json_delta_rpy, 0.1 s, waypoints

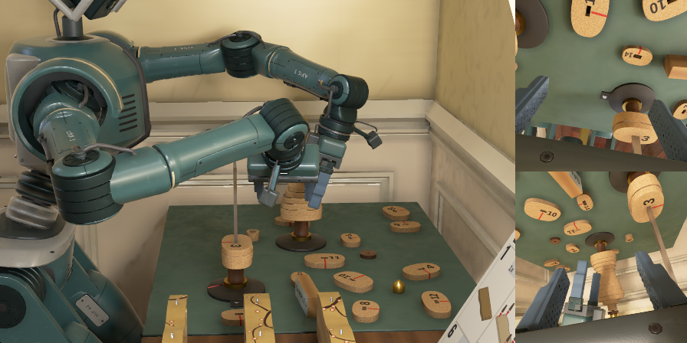R 410 -254 227, 6 69 -72, -100 10 0, 68. L 480 -50 161, -30 1 -95, -3 -100 0, 102. Base. Camera 317 -1600 644, 4 96 -27, 100 -4 0

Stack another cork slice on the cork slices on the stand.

{"right": {"position": {"x": 70.1, "y": 40.4, "z": -42.8}, "rotation": {"roll": -5.1, "pitch": 0.4, "yaw": -12.2}}, "left": {"position": {"x": 72.3, "y": 69.5, "z": 6.8}, "rotation": {"roll": 0.1, "pitch": -8.5, "yaw": 0.0}}, "base": {"forward": -0.8, "left": 0.0, "turn_left": 0.0}}
